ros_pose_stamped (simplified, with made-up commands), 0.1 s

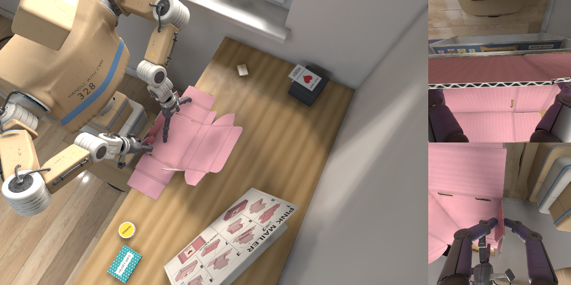R 339 -107 34, 13 47 -87, -99 2 -14, 5, tips 0 -11 144, 0 11 145. L 393 48 -4, 20 -1 -98, 1 100 -1, 126, tips 0 101 126, 0 -103 128. Base. Camera 755 -367 1152, -15 32 -93, 89 45 1
right_pose: {position: {x: 0.3394, y: -0.1069, z: 0.0343}, orientation: {x: -0.691, y: 0.678, z: 0.121, w: 0.222}}
right_gripper: {position: 0.0053}
right_thumb: {thumb_x: 0.0000, thumb_y: -0.0108, thumb_z: 0.1437}
right_index: {index_x: 0.0000, index_y: 0.0112, index_z: 0.1448}
left_pose: {position: {x: 0.3931, y: 0.0480, z: -0.0039}, orientation: {x: 0.006, y: 0.995, z: -0.004, w: 0.102}}
left_gripper: {position: 0.1261}
left_thumb: {thumb_x: 0.0000, thumb_y: 0.1014, thumb_z: 0.1262}
left_index: {index_x: 0.0000, index_y: -0.1026, index_z: 0.1282}
base: {forward: 0.0000, left: 0.0000, turn_left: 0.000}

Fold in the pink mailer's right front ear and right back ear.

right_pose: {position: {x: 0.3473, y: -0.1068, z: 0.0350}, orientation: {x: -0.691, y: 0.677, z: 0.121, w: 0.222}}
right_gripper: {position: 0.0110}
right_thumb: {thumb_x: 0.0000, thumb_y: -0.0148, thumb_z: 0.1437}
right_index: {index_x: 0.0000, index_y: 0.0142, index_z: 0.1448}
left_pose: {position: {x: 0.3931, y: 0.0493, z: -0.0101}, orientation: {x: 0.003, y: 0.995, z: -0.001, w: 0.101}}
left_thumb: {thumb_x: 0.0000, thumb_y: 0.0958, thumb_z: 0.1301}
left_index: {index_x: 0.0000, index_y: -0.0936, index_z: 0.1353}
